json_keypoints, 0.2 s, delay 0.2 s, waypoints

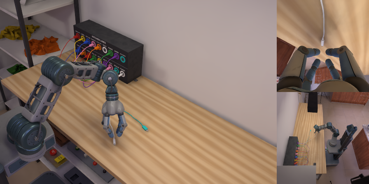R 330 -321 74, -30 -38 -87, 18 -92 34, 31, tips 0 -25 158, 25 0 157, 0 25 158, -25 0 157. Base. Camera -324 -940 1026, 63 48 -62, 64 -77 5
{"arm": {"points": [366.6, -275.2, 178.5, 325.7, -297.4, 64.9, 334.9, -344.8, 82.5], "thumb": [0.0, -25.1, 157.6], "index": [25.2, 0.0, 157.2], "middle": [0.0, 25.3, 157.7], "ring": [-25.1, 0.0, 157.2]}, "base": [0.0, 0.0, 0.000]}

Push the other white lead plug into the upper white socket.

{"arm": {"points": [369.4, -274.5, 136.5, 327.4, -294.6, 23.0, 333.8, -342.0, 40.4], "index": [24.6, 0.0, 156.8], "middle": [0.0, 25.8, 157.3], "ring": [-25.5, 0.0, 157.5]}, "base": [0.5, 0.0, 0.001]}
